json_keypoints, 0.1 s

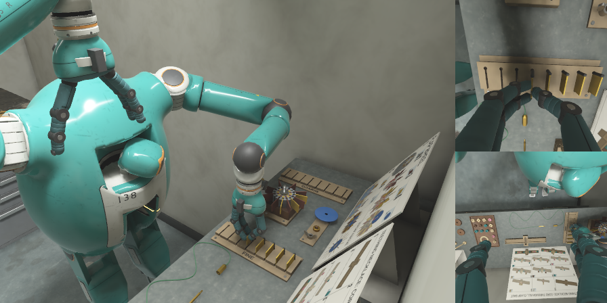R 270 -140 436, 0 1 -100, 0 100 1, 126, tips 0 -75 146, 12 74 147, -12 74 147. L 386 137 55, 0 2 -100, 100 -2 0, 0, tips 0 8 146, 12 -6 147, -12 -6 147. Base. Camera 742 -399 660, -54 69 -48, 79 61 -2
{"right": {"points": [270.3, -140.5, 555.7, 270.4, -212.8, 435.2, 270.6, -66.7, 436.2], "thumb": [0.0, -74.9, 145.6], "index": [11.5, 73.6, 146.7], "middle": [-11.5, 73.6, 146.7]}, "left": {"points": [385.9, 135.0, 174.7, 395.6, 136.9, 54.7, 375.6, 137.3, 54.7], "thumb": [0.0, 8.5, 145.5], "index": [11.5, -6.3, 146.5], "middle": [-11.5, -6.0, 146.7]}, "base": [0.0, 0.0, 0.000]}

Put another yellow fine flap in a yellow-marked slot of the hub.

{"right": {"points": [270.1, -140.6, 555.8, 270.2, -212.9, 435.3, 270.4, -66.8, 436.3]}, "left": {"points": [384.4, 153.3, 213.7, 392.8, 154.8, 93.6, 372.8, 156.2, 93.8], "thumb": [0.0, -21.5, 123.5], "index": [11.5, 18.7, 131.5], "middle": [-11.5, 18.0, 131.7]}, "base": [-0.1, 0.2, 0.000]}
